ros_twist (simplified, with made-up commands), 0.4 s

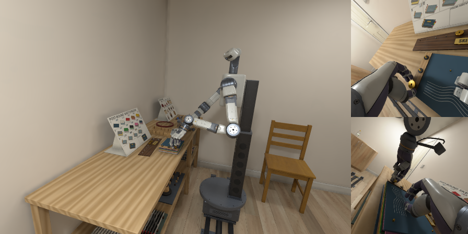R 431 312 50, 13 66 -74, 14 73 67, 9, tips 15 38 122, 24 61 125, 7 61 125, -10 40 66, -21 39 59. L 388 435 57, 1 0 -100, -57 -82 -1, 26, tips 15 -26 124, 23 -67 125, 6 -67 125, -10 -40 66, -21 -39 59. Base. Camera 41 1583 590, 29 -93 -25, -95 -31 5

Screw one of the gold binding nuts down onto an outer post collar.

right_twist: {linear: {x: 0.000, y: 0.000, z: 0.000}, angular: {x: 0.00, y: 0.00, z: 0.00}}
right_gripper: {position: 0.044}
right_thumb: {thumb_x: 0.000, thumb_y: 0.000, thumb_z: 0.000}
right_index: {index_x: 0.000, index_y: 0.000, index_z: 0.000}
right_middle: {middle_x: 0.000, middle_y: 0.000, middle_z: 0.000}
right_ring: {ring_x: 0.000, ring_y: 0.000, ring_z: 0.000}
right_little: {little_x: 0.000, little_y: 0.000, little_z: 0.000}
left_twist: {linear: {x: -0.002, y: -0.001, z: 0.002}, angular: {x: 0.00, y: 0.00, z: 2.07}}
left_gripper: {position: 0.020}
left_thumb: {thumb_x: 0.002, thumb_y: 0.000, thumb_z: 0.000}
left_index: {index_x: 0.000, index_y: 0.017, index_z: 0.000}
left_middle: {middle_x: 0.000, middle_y: 0.021, middle_z: 0.000}
left_ring: {ring_x: 0.000, ring_y: 0.000, ring_z: 0.000}
left_little: {little_x: 0.000, little_y: 0.000, little_z: 0.000}
cmd_vel: {linear: {x: 0.000, y: 0.000}, angular: {z: 0.000}}
